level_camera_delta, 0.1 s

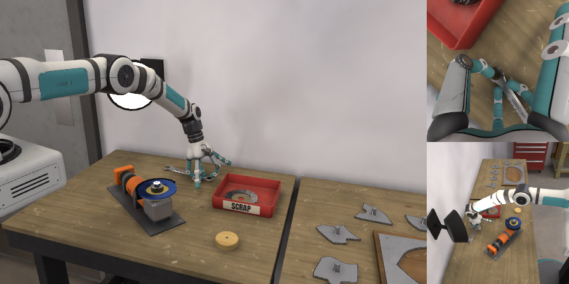R -21 607 1166, 27 95 -16, -81 31 49, 35, tips 0 -23 133, 113 -37 129, 15 22 135, -15 22 135, -113 -37 129. Base. Camera 1480, 0 37 93, 100 0 0

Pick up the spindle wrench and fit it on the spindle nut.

R500480501503501505485t500500500i500500500m496499498r504498497l500500500
